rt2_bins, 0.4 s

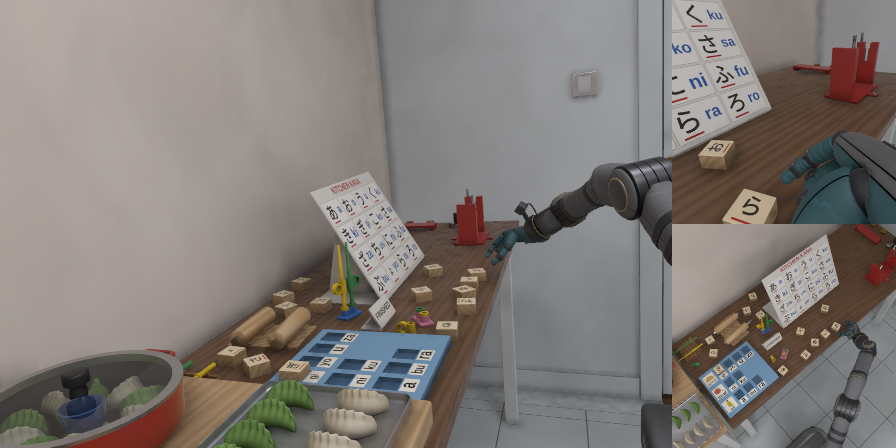R 437 -513 58, 69 24 -68, 33 -94 0, 38, tips 12 4 105, 12 74 106, 5 36 62. Base. Camera 285 793 404, 38 -91 -18, -92 -37 -10

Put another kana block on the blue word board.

0 146 126 110 128 128 128 152 128 131 128 128 125 128 128 129 128 128 128 128
